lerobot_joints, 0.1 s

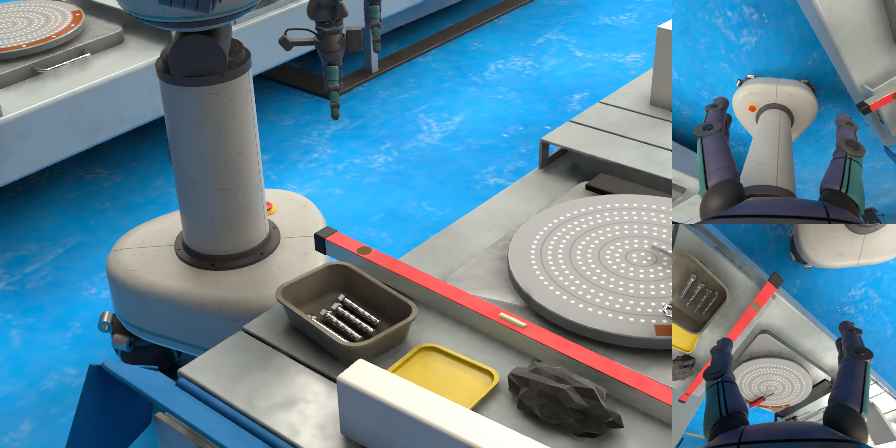R joints 164 16 -15 143 -33 -20 -78, 205 -253 294, 0 0 -100, 0 100 0, 83, tips 0 -50 96, 8 49 97, -8 49 97. L joints 74 7 109 103 78 109 1, 275 -21 293, 0 0 -100, 0 -100 0, 83, tips 0 50 96, 8 -49 97, -8 -49 97. Torso joints 11. Camera 205 -1579 877, -1 86 -51, 100 -3 -6
{"right_j1.pos": 163.7, "right_j2.pos": 16.4, "right_j3.pos": -15.5, "right_j4.pos": 142.6, "right_j5.pos": -33.0, "right_j6.pos": -20.0, "right_j7.pos": -78.4, "right_grip.pos": 100, "right_thumb_x.pos": 0.0, "right_thumb_y.pos": -49.8, "right_thumb_z.pos": 96.1, "right_index_x.pos": 7.6, "right_index_y.pos": 49.0, "right_index_z.pos": 96.9, "right_middle_x.pos": -7.6, "right_middle_y.pos": 49.0, "right_middle_z.pos": 96.9, "left_j1.pos": 74.0, "left_j2.pos": 7.2, "left_j3.pos": 108.9, "left_j4.pos": 103.1, "left_j5.pos": 77.6, "left_j6.pos": 109.5, "left_j7.pos": 1.1, "left_grip.pos": 100, "left_thumb_x.pos": 0.0, "left_thumb_y.pos": 50.0, "left_thumb_z.pos": 96.0, "left_index_x.pos": 7.6, "left_index_y.pos": -49.3, "left_index_z.pos": 96.7, "left_middle_x.pos": -7.6, "left_middle_y.pos": -49.3, "left_middle_z.pos": 96.7, "t1.pos": 11.3}

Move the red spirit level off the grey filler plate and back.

{"right_j1.pos": 163.5, "right_j2.pos": 16.6, "right_j3.pos": -17.6, "right_j4.pos": 140.7, "right_j5.pos": -33.1, "right_j6.pos": -19.1, "right_j7.pos": -78.1, "right_grip.pos": 100, "right_thumb_x.pos": 0.0, "right_thumb_y.pos": -47.8, "right_thumb_z.pos": 96.1, "right_index_x.pos": 7.6, "right_index_y.pos": 48.0, "right_index_z.pos": 96.9, "right_middle_x.pos": -7.6, "right_middle_y.pos": 48.0, "right_middle_z.pos": 96.9, "left_j1.pos": 75.0, "left_j2.pos": 9.2, "left_j3.pos": 108.3, "left_j4.pos": 105.0, "left_j5.pos": 79.2, "left_j6.pos": 108.8, "left_j7.pos": 1.7, "left_grip.pos": 100, "left_thumb_x.pos": 0.0, "left_thumb_y.pos": 50.0, "left_thumb_z.pos": 96.0, "left_index_x.pos": 7.6, "left_index_y.pos": -49.3, "left_index_z.pos": 96.7, "left_middle_x.pos": -7.6, "left_middle_y.pos": -49.3, "left_middle_z.pos": 96.7, "t1.pos": 8.9}
